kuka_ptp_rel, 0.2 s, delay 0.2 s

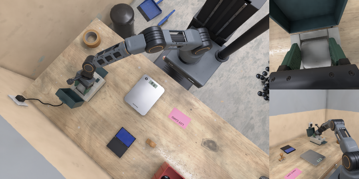R joints 36 54 62 42 35 115, 665 -349 979, 67 0 -75, 0 -100 0, 62. Torso joints 520. Camera 605 3 1967, -13 -11 -99, -65 76 0

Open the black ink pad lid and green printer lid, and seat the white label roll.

PTP_REL {A1 -0.01, A2 0.03, A3 -0.08, A4 -0.06, A5 0.05, A6 0.07}
GRIP(76.8)
